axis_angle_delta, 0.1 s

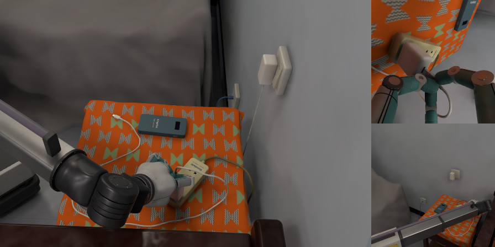R 880 368 662, -16 76 -63, -9 62 78, 4, tips 0 0 129, 14 3 133, -14 4 133. Camera 1221 9 1382, -45 50 -74, 69 72 6

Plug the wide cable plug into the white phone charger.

position: 0.0 0.1 -0.1; gripper: 0.0; thumb: 0.0 0.0 -0.1; index: -1.1 -0.1 -0.7; middle: 1.1 -0.2 -0.7
